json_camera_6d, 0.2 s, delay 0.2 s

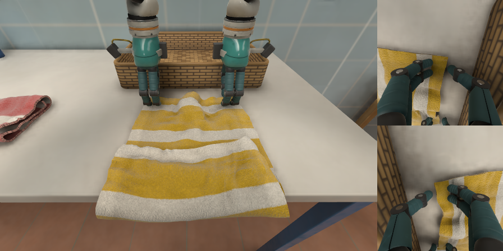R 101 -77 426, 2 73 68, 4 68 -73, 28, tips 0 -23 146, 12 22 146, -12 22 146. L -90 -77 425, -1 74 67, 0 -67 74, 28, tips 0 23 146, 12 -22 147, -12 -22 147. Base. Head 0 42. Camera 248, 0 -74 -67
{"right": {"position": [0.101, -0.077, 0.426], "rotation": [0.999, -0.040, 0.018, 0.040, 0.677, -0.735], "gripper": 0.028, "thumb": [0.000, -0.023, 0.146], "index": [0.012, 0.022, 0.146], "middle": [-0.012, 0.022, 0.146]}, "left": {"position": [-0.090, -0.077, 0.425], "rotation": [-1.000, -0.006, -0.008, -0.002, -0.667, 0.745], "gripper": 0.028, "thumb": [0.000, 0.023, 0.146], "index": [0.012, -0.022, 0.147], "middle": [-0.012, -0.022, 0.147]}, "base": [0.000, 0.000, 0.000], "head": [0.000, 0.735]}

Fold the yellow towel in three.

{"right": {"position": [0.101, -0.076, 0.428], "rotation": [0.999, -0.040, 0.018, 0.041, 0.677, -0.735], "gripper": 0.026, "thumb": [0.000, -0.021, 0.145], "index": [0.012, 0.022, 0.147], "middle": [-0.012, 0.020, 0.146]}, "left": {"position": [-0.090, -0.075, 0.428], "rotation": [-1.000, -0.005, -0.009, -0.003, -0.668, 0.745], "gripper": 0.026, "thumb": [0.000, 0.021, 0.145], "index": [0.012, -0.021, 0.146], "middle": [-0.012, -0.021, 0.146]}, "base": [0.000, 0.000, 0.000], "head": [0.000, 0.734]}
